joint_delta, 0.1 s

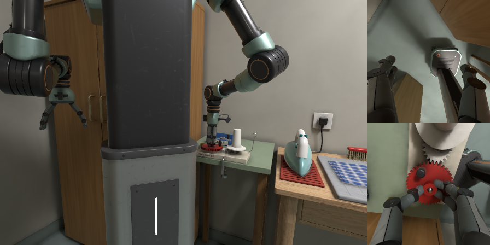R joints -27 29 105 27 -77 -140, 266 -364 56, -1 1 -100, -84 54 1, 17, tips 0 -17 145, 12 17 146, -12 17 146. L joints -11 6 117 6 -106 93, 349 258 159, 0 0 -100, 0 -100 0, 126, tips 0 75 145, 12 -74 147, -12 -74 147. Torso joints 885. Base. Camera -566 83 315, 93 -34 -17, -34 -94 2

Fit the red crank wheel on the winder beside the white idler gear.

R502497492498505496485t500512496i500489496m500491497 B500500500
